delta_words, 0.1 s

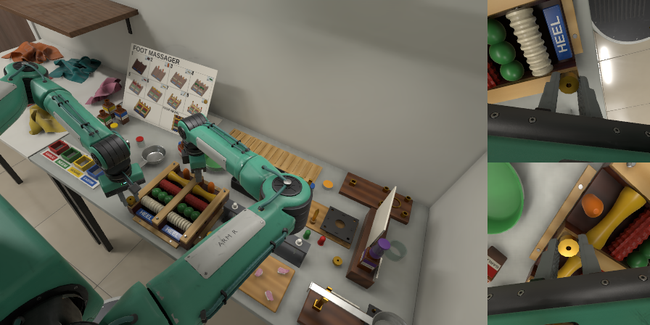R -112 715 606, -1 100 0, 23 0 -97, 26. L -307 713 494, 0 100 0, -83 0 -55, 24. Base. Camera 780, 5 73 69, 100 -6 0

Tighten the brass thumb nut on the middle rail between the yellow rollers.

R right 0 cw 25 close 26 L down 1 cw 31 close 24 B500500500
